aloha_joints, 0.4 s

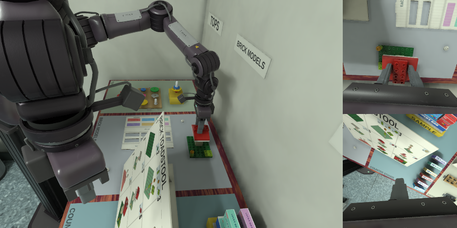R joints 144 25 -134 90 -76 47 75, 516 -200 360, 0 0 -100, 91 -42 0, 0. L joints 107 49 -126 85 -68 13 -25, 529 336 104, 0 0 -100, -49 87 0, 41. Torso joints 717. Base. Camera 699 -300 642, -34 73 -59, 89 45 4
[1.864, 0.851, -2.191, 1.482, -1.189, 0.228, -0.440, 0.37, 2.515, 0.444, -2.344, 1.571, -1.334, 0.814, 1.317, 0.00, 0.717, 0.000, 0.000, 0.000]

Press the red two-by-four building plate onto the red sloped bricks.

[1.891, 0.856, -2.182, 1.488, -1.220, 0.241, -0.444, 0.01, 2.514, 0.444, -2.344, 1.571, -1.334, 0.814, 1.318, 0.01, 0.717, 0.000, 0.000, 0.000]
